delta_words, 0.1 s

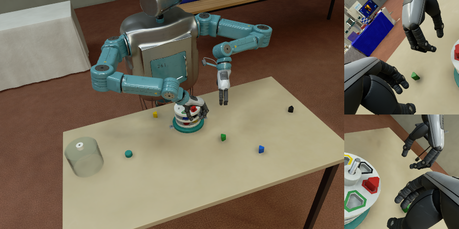R 21 825 963, -1 100 1, 95 1 30, 29, tips 15 25 124, 23 69 126, 6 69 125. L 149 804 1047, 0 100 -1, -2 1 100, 29, tips 15 -25 124, 24 -69 125, 6 -70 125. Base. Camera 941, -7 64 77, 99 10 0

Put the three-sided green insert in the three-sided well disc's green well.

R right 49 down 25 near 16 cw 5 tipright 1 open 1t500500500i500500500m500500500 L right 52 down 13 away 6 ccw 5 open 1t500501500i500500500m500500500 B500500500
